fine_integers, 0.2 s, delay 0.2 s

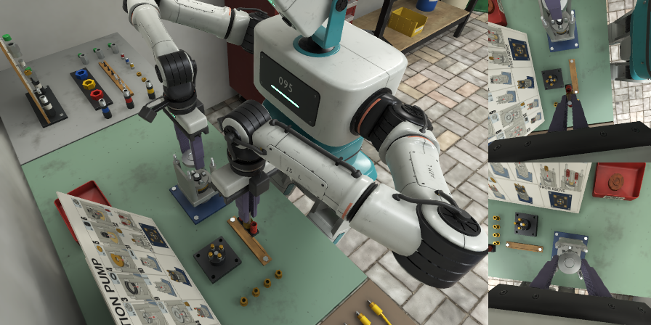R 368 -86 181, 0 0 -100, 4 -100 0, 57. L 357 146 203, 0 0 -100, -100 -4 0, 11. Base. Camera 574 458 815, -36 -54 -76, -82 57 -1
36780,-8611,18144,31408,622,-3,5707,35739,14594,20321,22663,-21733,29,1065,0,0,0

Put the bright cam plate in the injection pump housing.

36783,-8635,12639,31417,642,9,4699,35732,14589,20384,22664,-21735,30,0,-11,-1,1
